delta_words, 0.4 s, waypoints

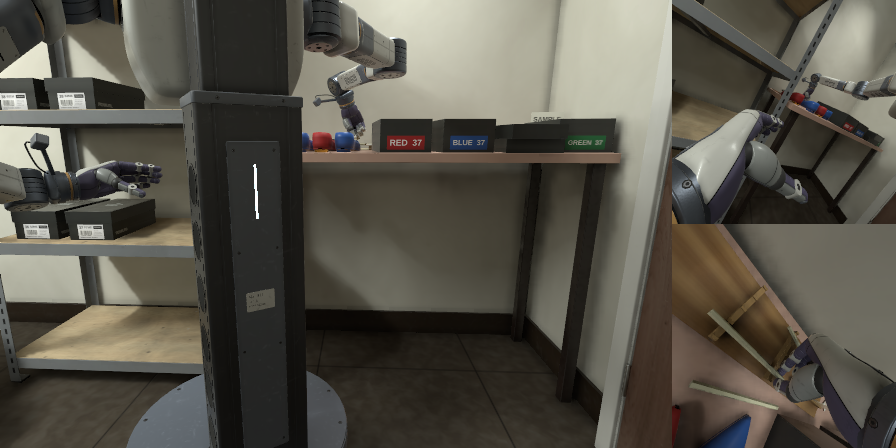R 76 7 1492, 31 89 -33, 15 29 94, 0, tips 15 36 125, 16 55 126, 6 43 74, -10 40 66, -22 39 59. L -425 90 867, 95 23 19, 10 34 -94, 96, tips 15 12 123, 21 -106 124, 4 -106 125, -13 -107 122, -28 -104 102. Base. Camera 854, 0 21 98, 100 0 0

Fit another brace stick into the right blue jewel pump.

R left 12 up 25 near 15 tipaway 1 ccw 6 tipleft 2t500511497i501490497m500500495r500500495l501501496 B500500500
